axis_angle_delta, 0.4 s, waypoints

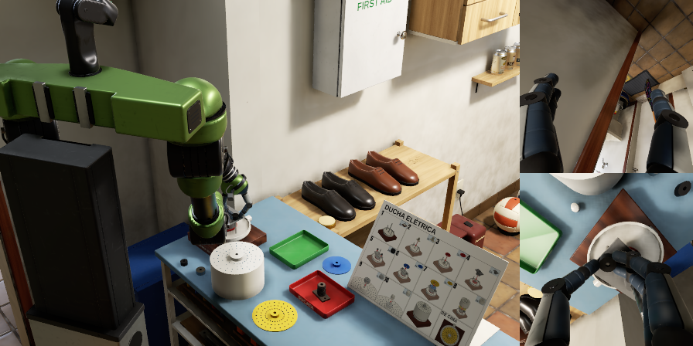R 595 -90 1001, 0 0 -100, -30 96 0, 17, tips 0 -18 145, 12 16 146, -12 17 146. L 532 687 1112, 33 34 -88, -94 6 -33, 126, tips 0 75 145, 12 -74 147, -12 -74 147. Base. Camera -994 -765 2129, 82 30 -49, 34 -94 -2

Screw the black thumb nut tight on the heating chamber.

right position: 0.1 0.1 0.0; rotation: 0.00 0.00 1.00 55.8; gripper: 2.5; thumb: 0.0 -0.4 0.0; index: 0.0 0.4 0.0; middle: 0.0 0.5 0.0
left position: 0.0 0.0 0.0; rotation: 0.66 -0.75 -0.05 0.1
base: 0.0 0.1 0.0
